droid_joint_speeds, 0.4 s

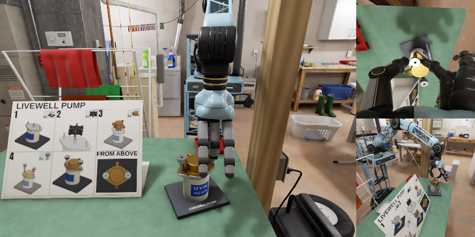R joints -9 51 -8 66 8 63 -8, 903 69 1035, 0 0 -100, 99 14 0, 32, tips 0 -29 176, 30 111 168, 0 26 178, -30 114 166. Torso joints 565. Base. Camera 1400 73 1316, -92 -18 -36, -19 98 -1

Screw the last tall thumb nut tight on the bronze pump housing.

[0.20, -0.01, 0.38, 0.01, -0.33, -0.01, -1.47, 0.79, 0.000, 0.000, 0.000, 0.000, 0.020, -0.016, 0.000, 0.000, 0.000, 0.000, 0.015, -0.012, 0.000, 0.000, 0.000, 0.000]
